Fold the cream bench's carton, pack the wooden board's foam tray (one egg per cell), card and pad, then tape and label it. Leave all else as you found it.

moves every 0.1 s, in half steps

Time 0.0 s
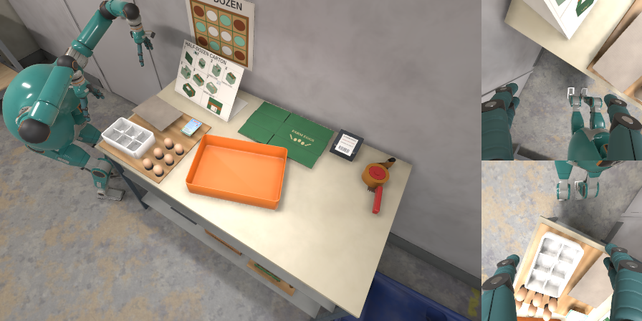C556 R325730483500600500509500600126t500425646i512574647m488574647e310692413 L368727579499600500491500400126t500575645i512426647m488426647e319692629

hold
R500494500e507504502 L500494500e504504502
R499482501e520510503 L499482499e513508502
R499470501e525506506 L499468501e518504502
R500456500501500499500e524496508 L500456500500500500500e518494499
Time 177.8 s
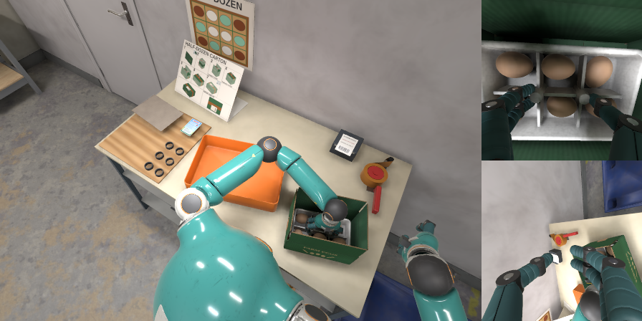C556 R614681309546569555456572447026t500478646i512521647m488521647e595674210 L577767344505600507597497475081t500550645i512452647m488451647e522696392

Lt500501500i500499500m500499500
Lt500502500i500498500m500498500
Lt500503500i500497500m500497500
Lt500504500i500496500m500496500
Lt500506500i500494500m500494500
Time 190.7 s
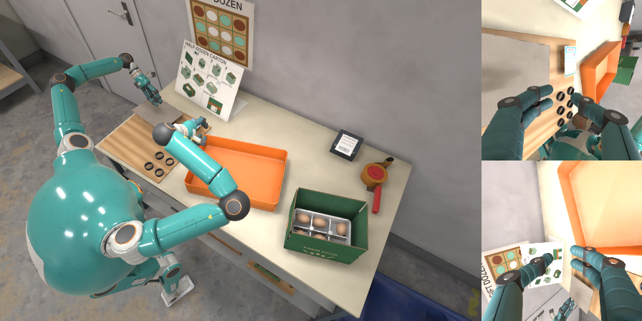C556 R461701418539569561463572442026t500478646i512521647m488521647e491688336 L392744507556569455555428457026t500522645i512479647m488479647e309694479

B489527497
B490526498
B491524498
B491522498
B492520498
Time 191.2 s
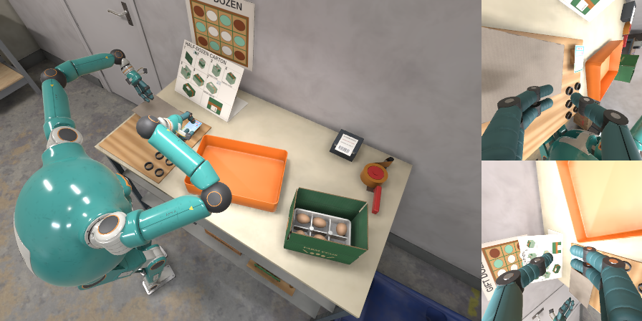C556 R449701425539569560462572442026t500478646i512521647m488521647e478688343 L380744514556569454554428457026t500522645i512479647m488479647e297694487

B493518498
B493516498
B494514499
B495511499
B496509499
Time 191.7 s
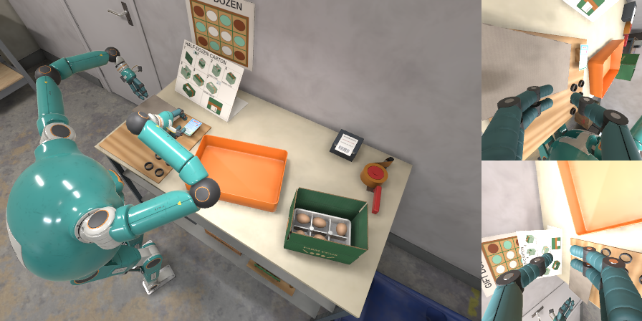C556 R442701428539569560462572442026t500478646i512521647m488521647e470688346 L374744518556569454554428456026t500522645i512479647m488479647e290694491

B497507499
B499505500
hold
hold
hold
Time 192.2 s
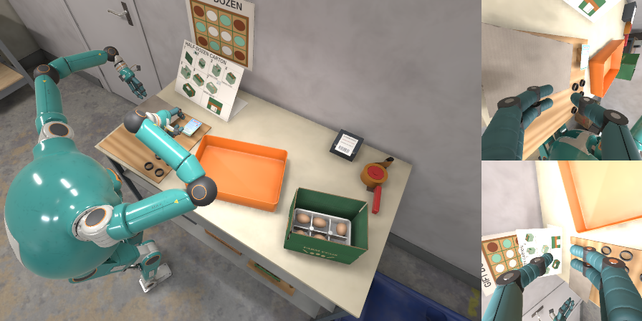C556 R440701430540569560462572442026t500478646i512521647m488521647e468688347 L372744519555569454554428456026t500522645i512479647m488479647e288694493

hold
hold
hold
hold
R494520514499500501500 L490512512
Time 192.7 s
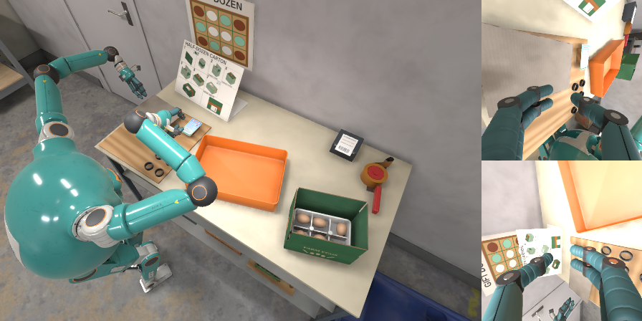C556 R440701430539569560462572442026t500478646i512521647m488521647e468688347 L372744519555569454554428456026t500522645i512479647m488479647e288694493

R488540531500498503500 L480528528497500500500
R483558546498498504500 L469542540
R482570553497500506500 L465548547
R479574556498500507500 L459550550
R477576555 L461550549
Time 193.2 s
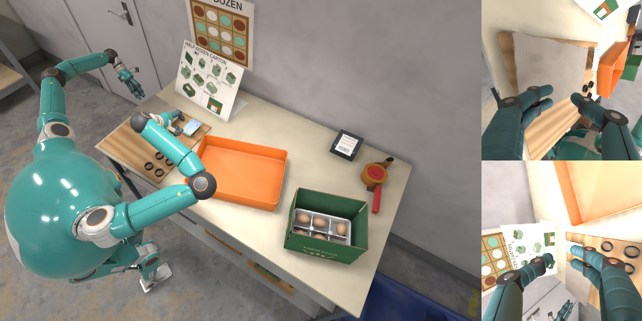C556 R435717442536572559459569441026t500478646i512521647m488521647e466697358 L363754530556569453554427457026t500522645i512479647m488479647e292700495

R477574555500500503500 L468542542501500501500
R479574556500500503500 L477532531
R479574556500500503500 L485516517
R479576556 L496506504503500500500
R477574555501500499500 L500500500
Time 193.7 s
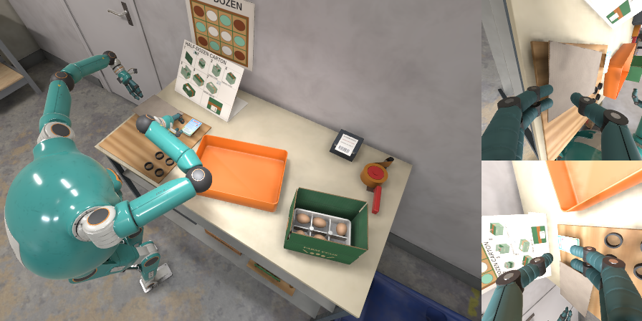C556 R430738458535573558457568440026t500478646i512521647m488521647e460708370 L358761537555569454554428456026t500522645i512479647m488479647e296706497

R477574555
R479574556502500496500
R479574553503500494500
R479564545503500494500
R485546534503500494500
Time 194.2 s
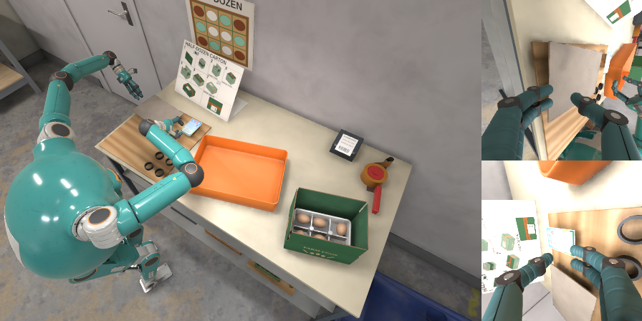C556 R424758472538571559460571442026t500478646i512521647m488521647e451719381 L358761537555570454554428456026t500522645i512479647m488479647e296706497

R492524518
R497508506
hold
hold
hold
hold
